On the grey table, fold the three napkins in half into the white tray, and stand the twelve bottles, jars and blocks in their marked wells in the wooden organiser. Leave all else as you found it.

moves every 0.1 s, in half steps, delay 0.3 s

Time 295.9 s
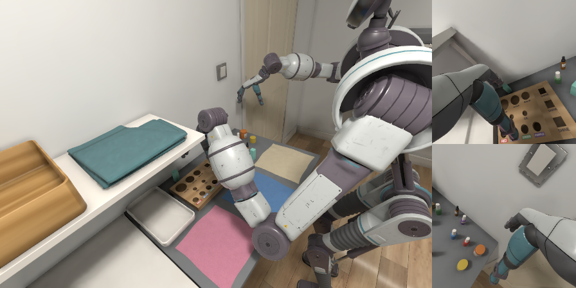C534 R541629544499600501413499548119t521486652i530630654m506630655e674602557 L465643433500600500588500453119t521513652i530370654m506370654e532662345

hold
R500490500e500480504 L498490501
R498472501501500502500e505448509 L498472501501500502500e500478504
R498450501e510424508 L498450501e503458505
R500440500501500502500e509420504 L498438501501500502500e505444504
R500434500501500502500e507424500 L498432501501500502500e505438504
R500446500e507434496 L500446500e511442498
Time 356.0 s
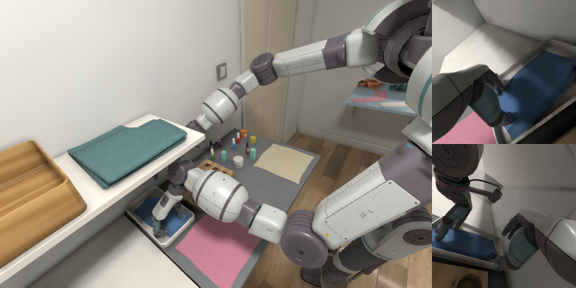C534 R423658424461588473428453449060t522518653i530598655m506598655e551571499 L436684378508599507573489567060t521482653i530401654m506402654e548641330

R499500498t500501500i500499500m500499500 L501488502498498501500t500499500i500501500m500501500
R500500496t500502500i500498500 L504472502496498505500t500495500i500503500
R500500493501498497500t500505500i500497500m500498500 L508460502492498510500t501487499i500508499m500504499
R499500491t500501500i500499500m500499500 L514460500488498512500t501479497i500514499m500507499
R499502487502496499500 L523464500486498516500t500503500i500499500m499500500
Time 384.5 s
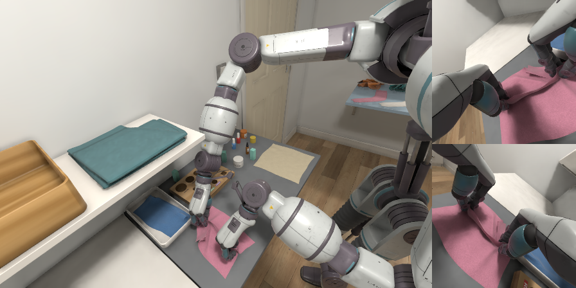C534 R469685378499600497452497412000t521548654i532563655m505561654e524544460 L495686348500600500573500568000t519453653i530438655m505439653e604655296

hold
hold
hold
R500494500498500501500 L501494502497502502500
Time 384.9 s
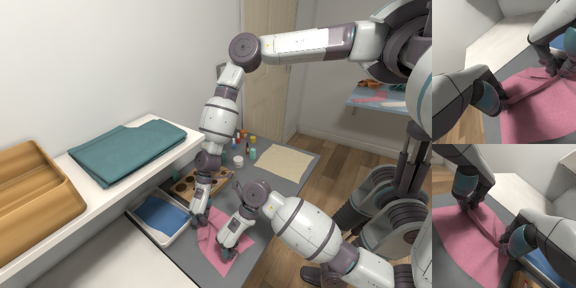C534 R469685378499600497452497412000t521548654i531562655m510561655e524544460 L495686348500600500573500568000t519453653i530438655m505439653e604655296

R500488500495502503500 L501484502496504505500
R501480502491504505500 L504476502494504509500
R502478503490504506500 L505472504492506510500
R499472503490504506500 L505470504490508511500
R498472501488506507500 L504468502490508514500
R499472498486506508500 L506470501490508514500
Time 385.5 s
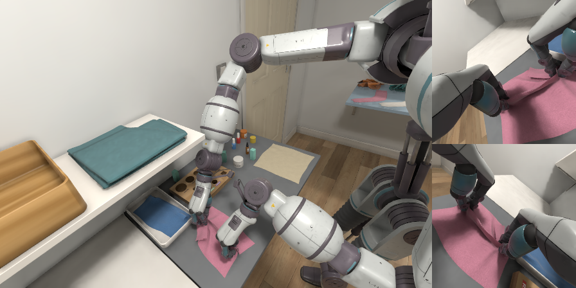C534 R469682378496600493451492413000t521548654i531562655m510561655e527547468 L495683348495600496575506566000t519453653i530438655m505439653e604655294

R502472499486506508500 L507470503490508514500e498494478
R500470500485508509500 L507468503490508514500e495494477
R500470500485508509500 L506470501490506514500e496494479
R500474500485508509500 L506474501490506514500
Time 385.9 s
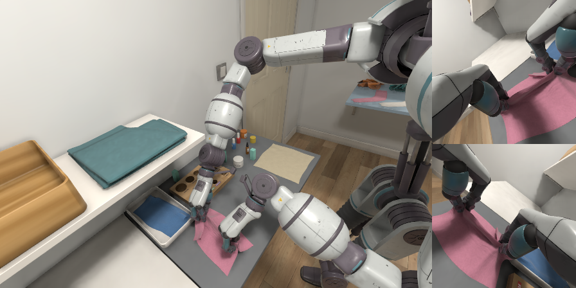C534 R468676378490598485448482416000t521548654i531562655m510561655e534553480 L496676348486598489578518560000t519453653i530438655m505439653e604654290

R498468497485508509500 L503470501491508515500
R500474500485508509500 L504472500491508512500
R501472497486508511500 L504472500491506512500
R497472499486510511500 L502472503491504512500
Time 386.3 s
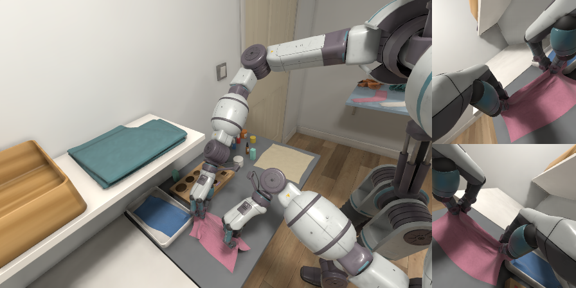C534 R468669378482596476445471422000t522548654i531562655m510561655e543564492 L496669349475595483578530554000t519453653i530439655m505439653e604652285

R496472498486510511500 L501472502492504514500
R496474498487510510500 L499472503492504514500
R495474496487512510500 L498474501491502512500e490496487
R495476496487510510500 L498476501491502512500e486496490
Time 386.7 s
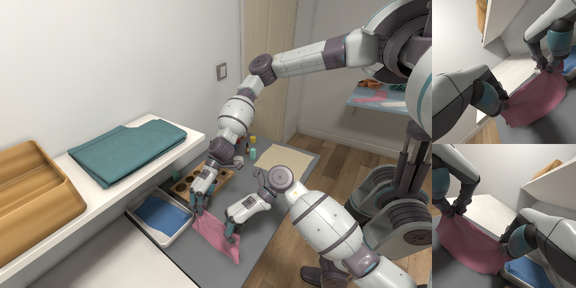C534 R467663377474591469443459429000t522548654i531562655m510560655e554577499 L497663349465591478577541549000t519453653i530439655m505439653e604652283

R494480499490510511500 L498480501493502511500
R496484498494508509500 L499484503495502508500
R497488499494506506500 L499486503496502505500
R497494499
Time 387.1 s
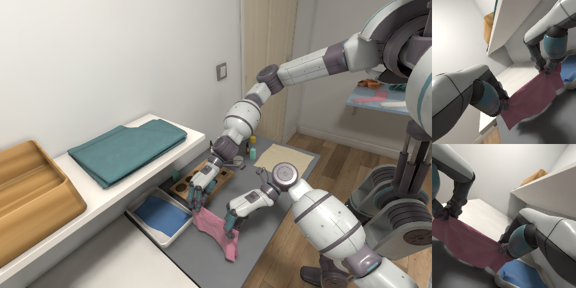C534 R465657377466587464441450437000t522547654i531561655m510560654e563590502 L496657349456586474574551545000t519453653i530439654m505439653e602651281

hold
R499498498498500501500
hold
hold
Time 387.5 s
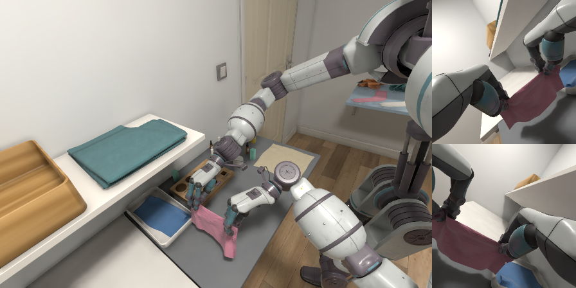C534 R465655377461584462440446441000t522547654i531561655m510560654e566594501 L496655349454584472573554543000t519453653i530439654m505439653e601651280

hold
R500502500
hold
hold
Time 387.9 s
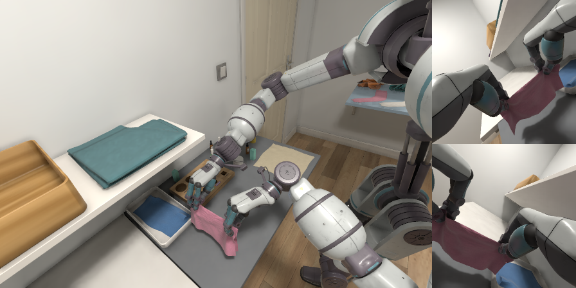C534 R465654376461584462440446441000t522547654i531561655m510560654e567595501 L496655349454584472573554543000t519453653i530439654m505439653e601651280

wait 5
R488496503498504501500 L489496502499500503500
R475492506497506502500 L478492506499498506500
R464492510498510504500 L465490512499498506500
R455490511496512505500 L457488515496498505500e463504523
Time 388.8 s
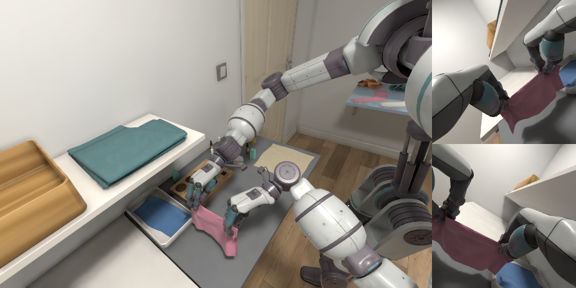C534 R464655376461584462440445441000t522547654i531561655m510560654e567595501 L496655349454584472572554543000t519453653i530439654m505439653e601651281

R449492513494514506500 L451488516495498508500e456502525
R445492513495516508500 L448492518497498507500e457502526
R444496516496512505500 L446496519498500504500
R443498519498508504500 L444498520499500503500
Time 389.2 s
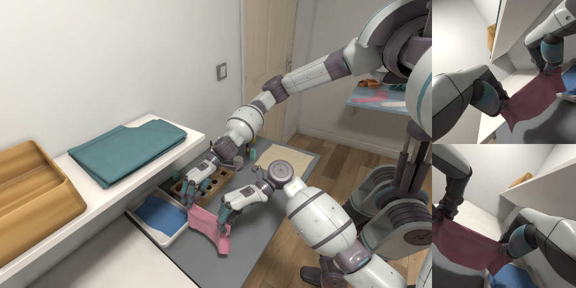C534 R456653378456582463438443447000t522547654i531561655m510560654e568601498 L488652351451581469570558542000t519453653i530439654m505439653e594652285

R442500520499506503500 L443498521499500503500
R444502520 L444500520e459498528
R443498519499504503500 L443500519e456496527
R442498520499506503500 L442500520501500502500e457496529
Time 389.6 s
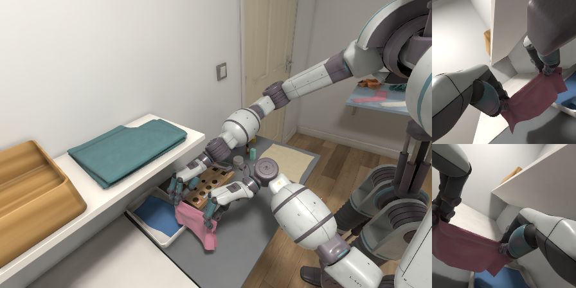C534 R444652382451580464435440453000t522547654i531561655m510560654e566603493 L476652355449580468567561542000t519453653i530439654m505439653e586652293

R444502520 L443502521e461496531
R443498521501504502500 L443498521499500503500e461494531
R443500521500506500500 L444498520e460492530
R443502519 L443502519e460492530
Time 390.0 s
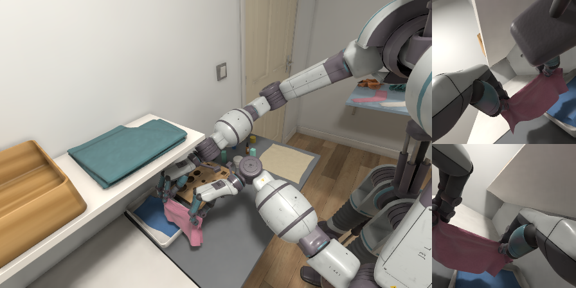C534 R432652386450579465435439456000t522547654i531561655m510560654e560601489 L464652359448579467567561543000t519453653i530439654m505439653e576652299

R443500519501504502500 L443502519500500500500e461492531
R441498518 L442500517e461490531
R442504517500502500500 L442502517e461488529
R442502517 L442502517501500502500e461488529
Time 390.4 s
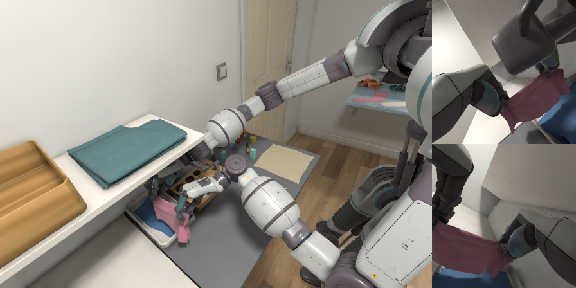C534 R420652391449579467433439457000t522547654i531561655m510560654e554598484 L452652364448578466566562543000t519453653i530439654m505439653e568650306

R439502516 L441502515e462486530
R443506514500502500500 L443504514e463486528
R445502513 L446504512500500500500e465486527
R452504511501502502500 L454504512e468486524
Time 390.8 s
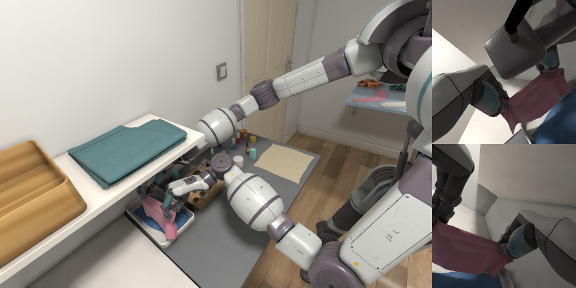C534 R407652394448579467433439458000t522547654i531561655m510560654e546593476 L439652367448578466565562543000t519453653i530439654m505439653e560647312

R463502509501502502500 L464502510e476488517
R474500507 L474500507503500501500e484492512
R486502504 L488502503e491496505
hold
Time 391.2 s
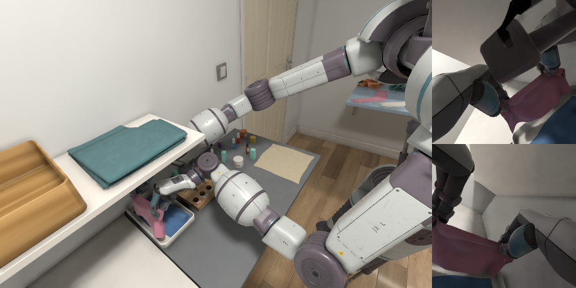C534 R397653396448579467433438458000t522547654i531561655m510560654e540591469 L429653369449578465565562543000t519453653i530439654m505439653e554645316

hold
hold
hold
hold
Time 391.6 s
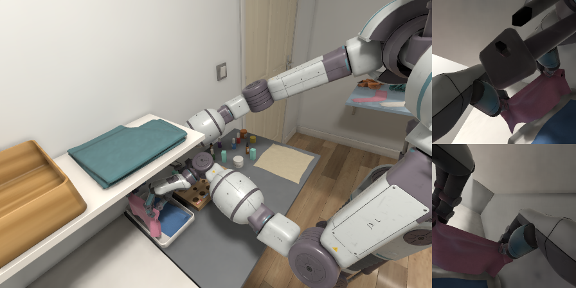C534 R394653397448579468433438459000t522547654i531561655m510560654e538590465 L426653370449579466565562544000t519453653i530439654m505439653e552644318

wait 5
R500506500 L500506500
R500512500 L502512499
R502518499 L503520501
R503522501 L504522502
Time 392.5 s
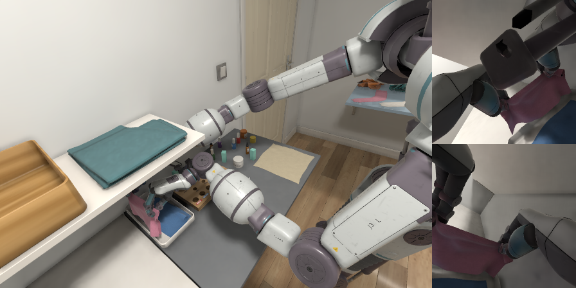C534 R394653397447579468433438459000t522547654i531561655m510560654e538590464 L426653370448579466565562544000t519453653i530439654m505439653e552644318

R504524502500502500500 L505526504499500498500e500500496
R504524502 L505526504e493496488
R505522504502500499500 L506524506e492494486
R508524509501500497500 L510522508501500497500e495496491
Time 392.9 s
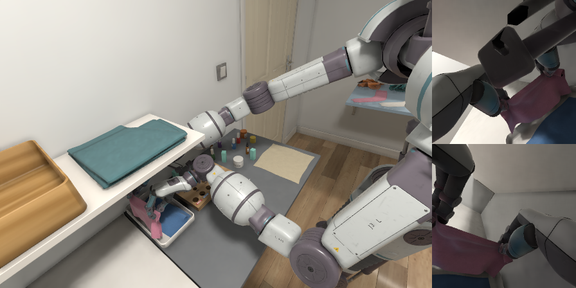C534 R394657397448579468433439459000t522547654i531561655m510560654e539593463 L426657371449579466565562544000t519453653i530439654m505439653e553644318

R511524514501500497500 L512522512502502496500
R513524518501500497500 L512522516502502496500
R511520517501500497500 L513522518502500496500
R511518517502500496500 L513520518
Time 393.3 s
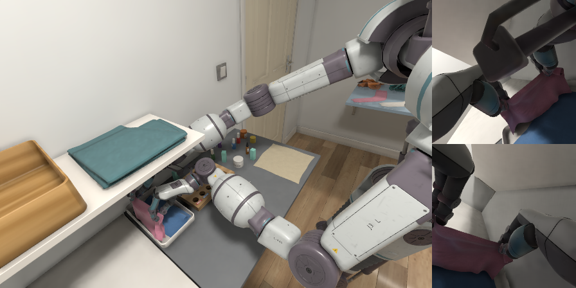C534 R396662398448580468432440459000t522547654i531561655m510560654e540595462 L428662372450579466566561544000t519453653i530439654m505439653e551644316

R512522516 L512522516502498496500
R512520516502500496500 L511520514
R512520516502500496500 L512520516502500496500
R511518517502500496500 L515520517502500496500
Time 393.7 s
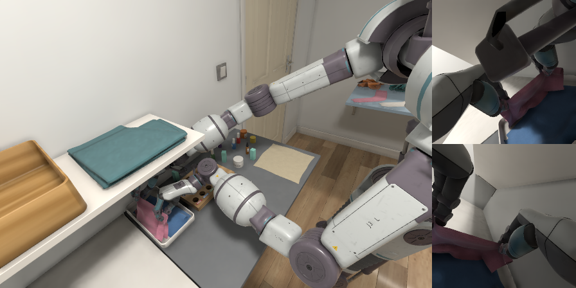C534 R399667402450581469431442458000t522547654i531562655m510560654e541595465 L431667376451581467568559545000t519453653i530439654m505439653e553645319

R514520515502500496500 L515518517502498496500
R515518517502500496500 L514518515502498496500e502500511
R513516518502500496500 L512516516502498496500
R513516518502500496500 L513514518502500496500
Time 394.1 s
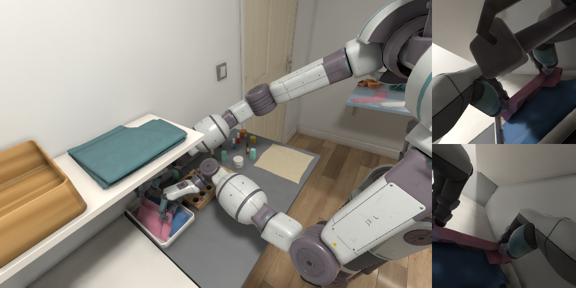C534 R401671405452583471429444457000t522547654i531562655m510560654e542595467 L433671379454583468569556546000t519453653i530439654m505439653e555646323

R515516517502500496500 L516516518502500496500
R516514518502500496500 L516514518502500496500
R513510518502500496500 L513510518502500496500
R512512516502500496500 L512510516502500496500
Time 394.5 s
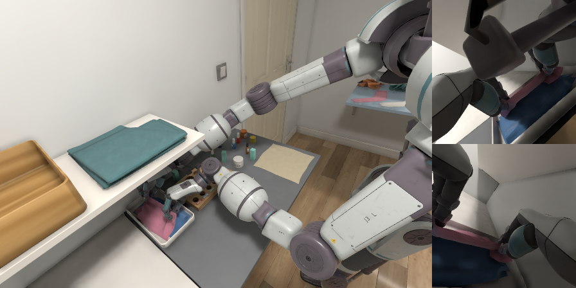C534 R404675409455585472428447456000t522547654i531562655m510560654e543595470 L436675383456585469570553548000t519453653i530439655m505439653e556646325

R510510513 L510508513
R506506510501500497500 L508506509502500499500
R503502505
hold
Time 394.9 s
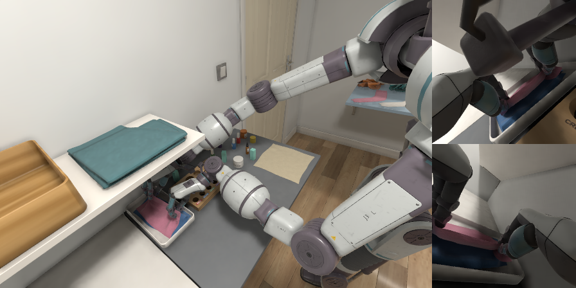C534 R407677413457586474427449455000t522547654i531562655m510560654e545594473 L439678386459586471571551549000t519453653i530439655m505439653e557646328

hold
hold
R501498502t504540481i497474487 L501498502
R502496503t502528488i498485493m497496496 L502494503t505474489i499515493m501502497
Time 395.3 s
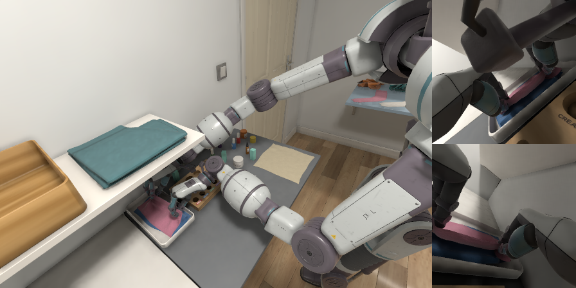C534 R408678414457587474426450455000t522547654i531562655m510560654e544594473 L440678387459586471571550549000t519453653i530439655m505439653e558647328

R502494503t500503496i499506499m497511499 L502492503t503497498i500491501m500487501
R502492503t499485500i499519501m498519501 L504494502t502514500i500479500m500482500
R502494503t500482500i499522500m498524501 L504494502t503518501i501478501m500482501
R502494503t500483501i500519500m499516501 L504494502t501518501i501482499m500486501
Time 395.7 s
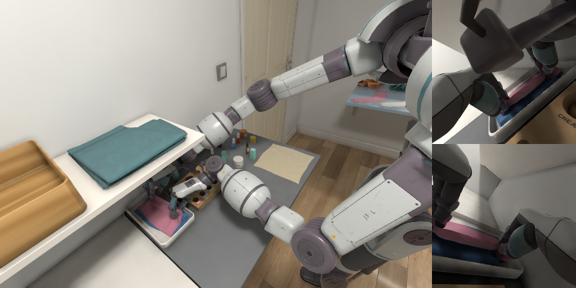C534 R408677414457587474426450455000t522548654i531563655m508561654e545593474 L440677388459586471571550549000t519453653i529438655m506437653e558647328

R502494503t500493500i500507499 L501494502t500507500i500493499m500493501
R502492503t500499500 L501494502t500501500i500499499
R503494501i500499500 L502494503i500501500
R503494501 L502494503
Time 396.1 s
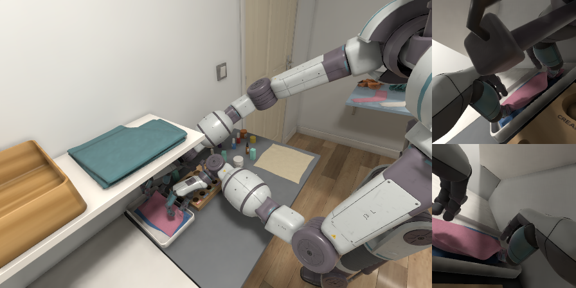C534 R409676415457587474426450455034t521531653i530586655m506585654e545592476 L441676388459586471571550549034t522470653i530414655m506416654e558647328

R501496502
hold
hold
hold
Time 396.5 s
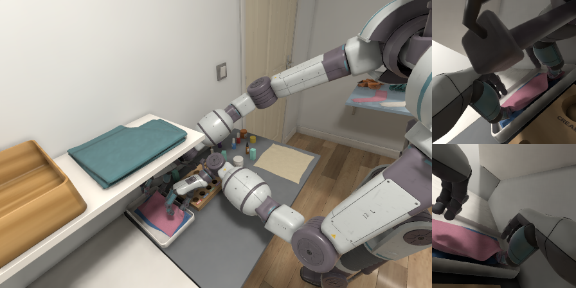C534 R409675415457587474426450455034t521531653i530585654m506586654e545591477 L441675389459586471571550549034t522469653i530415654m506415654e558647329

R505492504502500499500t500498500i500502500m500502500 L505492504502500499500t500503500i500497500m500497500
R508484509 L510482508
R510472513502500496500t500495500i500505500m500505500 L517470508502500496500t500506500i500495500m500494500
R514470510503500493500t500498500i500501500m500501500 L520468506503500493500t500502500i500498500m500498500
R511464503t500496500i500504500m500504500 L518464498504500495500t500504500i500496500m500496500e500502493
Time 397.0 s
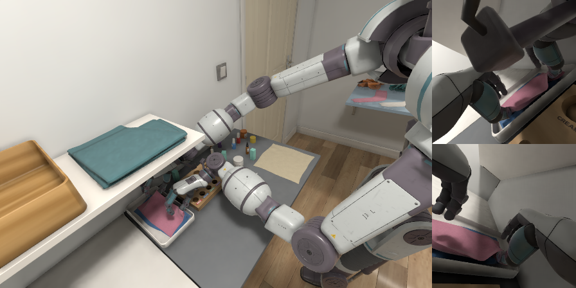C534 R410674416458587474426450454036t521530653i530586654m506587654e546589480 L442674389459587472571550549037t522471653i530413654m506413654e558647329

R511468498502498496500t500494500i500506500m500506500 L518466491t500506500i500494500m500494500e500500488
R511470491t500493500i500507500m500507500 L518470484501498497500e503502486
R505460490501498497500m500504500 L515466482501498497500
R508470486501498494500 L516468476502498496500
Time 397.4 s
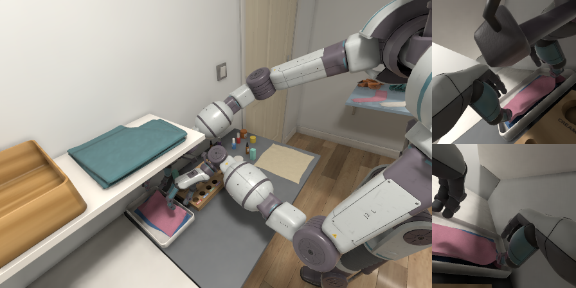C534 R412667417460588476425453454044t521526653i530590655m506591654e545581485 L446667390462589474573546550046t521475653i530409654m506409654e559647328

R506472482 L516470473
R503474482 L512474474
R502484487502498499500 L508486479499498498500
R502494492 L504494491
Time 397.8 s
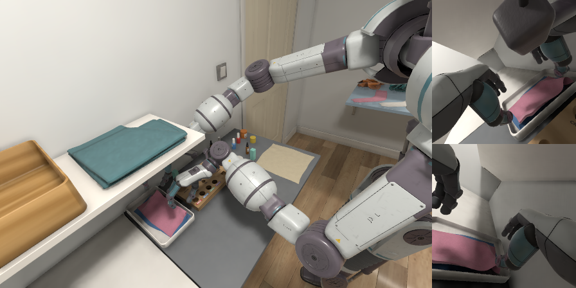C534 R414660415462590476424455452056t521520653i530596655m506596654e543572487 L450660386464590475573544552055t521480653i530404654m506404654e561648324

hold
hold
hold
R519498505500504500500m500501500 L514500496500504500500t500501500i500499500m500499500
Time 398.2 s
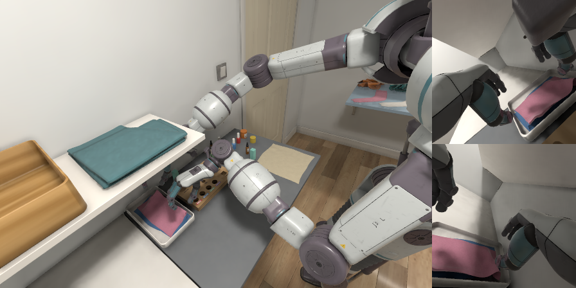C534 R415657412463590476425456451056t521520653i530596655m506596654e542569487 L451657382464590475573544552055t521480653i530404654m506404654e561648323

R541498510500508500500t500499500i500501500 L531500493500510500500t500502500
R564500517500512500500m500501500 L549500491500514500500i500499500m500499500e531512451
R580498519500514500500t500498500i500501500m500501500e565526568 L559498492501518502500i500498500m500499500e534512444
R589498522500516500500i500502500m500502500e575530571 L563500492500520500500t500501500m500498500e540510440
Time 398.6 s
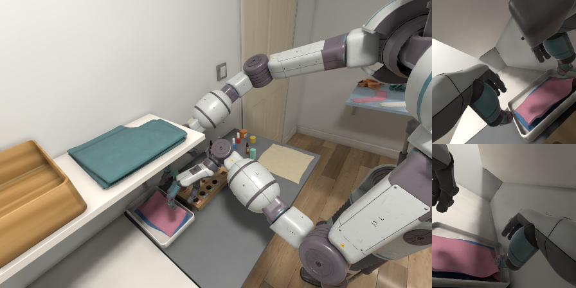C534 R417657413463590477423456453056t521520653i530596655m506597655e545571492 L453657382464590475574544551056t521480653i530404654m505403654e563649320

R594498522497518499500m500501500e580534565 L564502493500522500500t500501500e543508440
R595498524497518499500t500498500m500501500 L561500495502522499500t500502500i500499500e539504441
R597500524500518500500i500501500m500501500 L559500496501522497500e535502443
R597504524501518497500 L557500500501522497500e530500446
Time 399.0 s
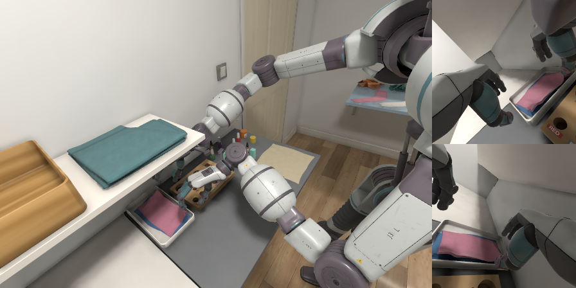C534 R434657417461590482419456461059t521518653i530598655m506598655e561577506 L465657380461590480580544540059t521482653i530402654m505402654e572651307

R596504523500518496500 L553502502501524497500
R595502521501520494500 L549502503500524496500
R597506520501520494500e565512533 L548504506501524494500
R596504523502520496500e561508530 L548504506501524494500
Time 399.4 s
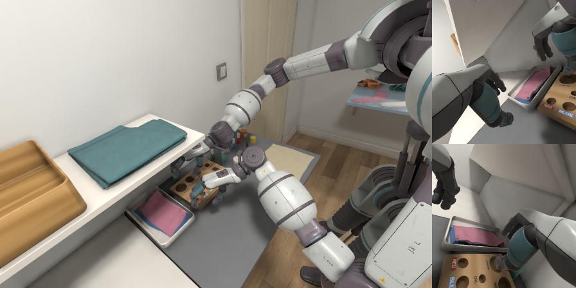C534 R454657423459590487414457473062t521517653i530599655m506599655e577583517 L477657381459590488586543527061t521483653i530401654m505401654e578651295

R596506525501520494500e562506528 L545502508501524494500
R595506524501520494500e561508523 L545504512501524494500
R594504527501520494500e560504522 L544502518502524496500
R593508529501520494500e559504523 L543506520500524496500
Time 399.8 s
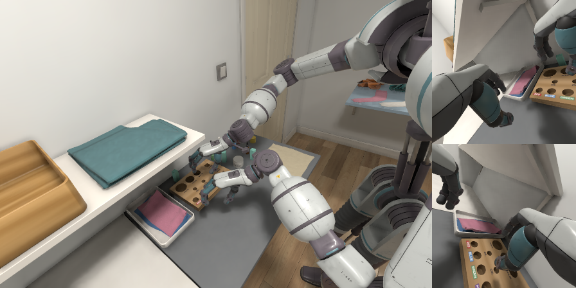C534 R472657428460591492410459485062t521517653i530599655m506599655e588585522 L486657382460591494590541513062t521483653i530401654m505401654e582650288

R592508530500520493500e558500521 L542504526499524494500
R591508533499520491500e557498519 L542506530499524491500
R589506537499520491500e558492518 L542502538500526493500
R591510538499520491500e558492518 L543508544497526492500
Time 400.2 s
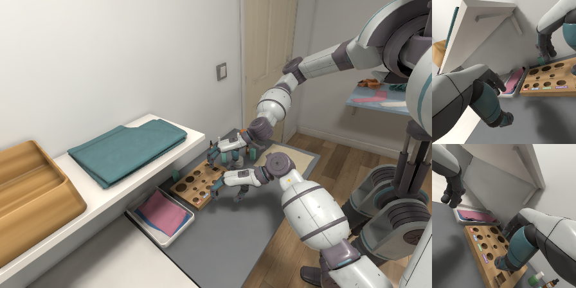C534 R495658435462593499407462500062t521517653i530599655m506599655e605586528 L497658386463593502593537494062t521483653i530401654m505401654e583647279

R590508539499520491500e557488516 L545504550497524492500
R589512541501522490500e557486516 L547506553499524491500
R587510542501522490500e556484515 L546506556500524493500
R587512542499520491500e559480515 L549508557499524491500
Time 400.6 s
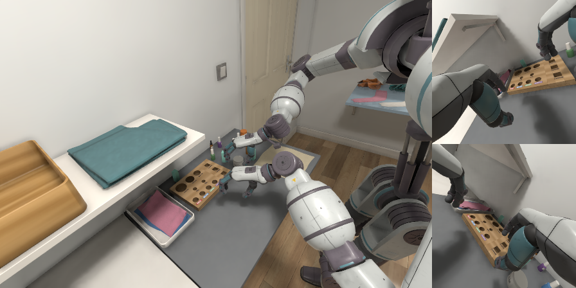C534 R514658443467594503407467514062t521517653i530599655m506599655e618584533 L506660395468595507592532477062t521483653i530401654m505401654e581647278

R587514545499520491500 L552510557497524492500
R584512549499520491500 L551506560497522492500e486506530
R584512549498518489500 L553508559497520492500e489508535
R584512552496514490500 L557510561497516492500e498514546
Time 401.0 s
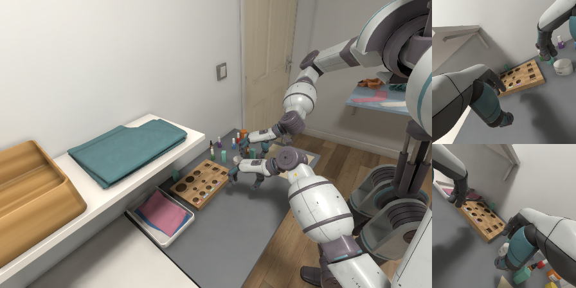C534 R533661452474596507408473529062t521517653i530599655m506599655e631580536 L517661407476596510588526461062t521483653i530401654m505401654e579648283

R585516553496512490500 L561516564495514491500e507520557
R582514557497512492500 L562510570496512493500e509518565
R582516557497512492500 L565514570496512493500e512516565
R580518557497512492500 L566518569496510493500e514516564
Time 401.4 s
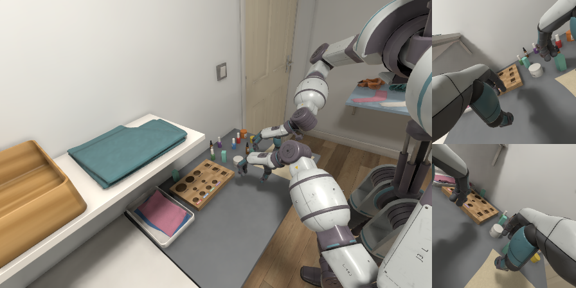C534 R551663463480598508411479540062t521517653i530599655m506599655e645570539 L528664420482598511583521449062t521483653i530401654m505401654e579651293

R579520555496510490500 L566520569496512493500e516514563
R576522554495510491500 L565522568496512493500e516512561
R576526554495512491500 L566524565495510491500e518510559
R579534552495510491500 L572534564495508491500e528510560
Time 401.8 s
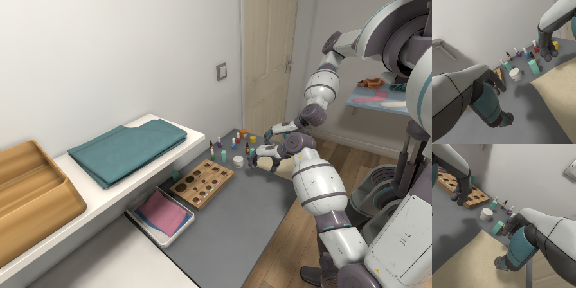C534 R568667475486599507414485548062t521517653i530599655m506599655e659558540 L542667435487599508579515441062t521483653i530401654m505401654e581654307

R576540551495508491500 L573540561495506491500e534510559
R560548540494506490500 L557548547494504490500e530508545
R536552525494504490500 L535552530495502491500e519504526
R514548510496502493500 L512548512496500493500
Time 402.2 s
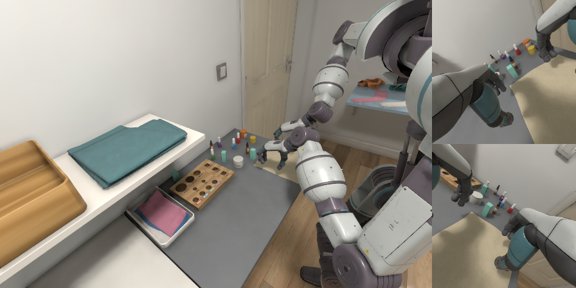C534 R585673486493600504417491554062t521517653i530599655m506599655e668548539 L557673449493600505576508435062t521483653i530401654m505401654e587656320

R502542503499502494500 L501542502497500495500
R499524498 L497524499
R499508498 L500508500
hold
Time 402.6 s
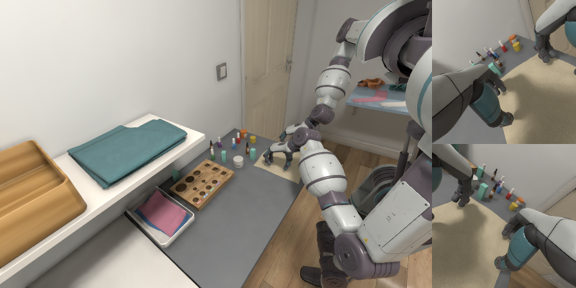C534 R592683491498600500418498557062t521517653i530599655m506599655e667550539 L564684454499600501575501434062t521483653i530401654m505401654e590657323

hold
hold
R500502500 L499504498
hold
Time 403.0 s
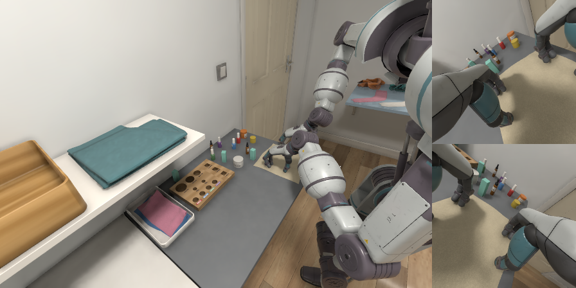C534 R592685491499600501418499557062t521517653i530599655m506599655e666551539 L564686454500600501575501434062t521483653i530401654m505401654e590657323

R500504500 L500506500
R500504500 L500506500
R500504500 L500506500
R500504500 L500506500
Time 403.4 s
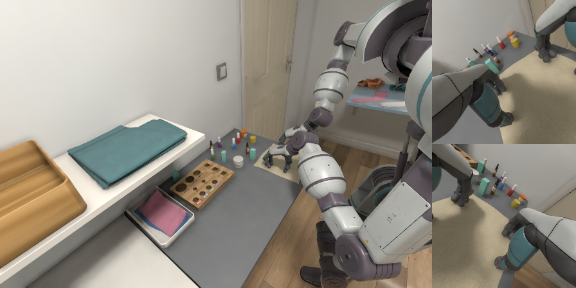C534 R592686491499600501418499557062t521517653i530599655m506599655e666551539 L564686454500600501575501434062t521483653i530401654m505401654e590657323

Lm501499500
Rt501502500i500498500m500498500 Lt500498500i500502500m500501500
Rt501506500i500495500m500495500 Lt500494500i500505500m500504500
L500504500
Rt500505500i500495500 Li500505500m500504500
Rt500504500i500495500m500495500 Li500504500m500504500
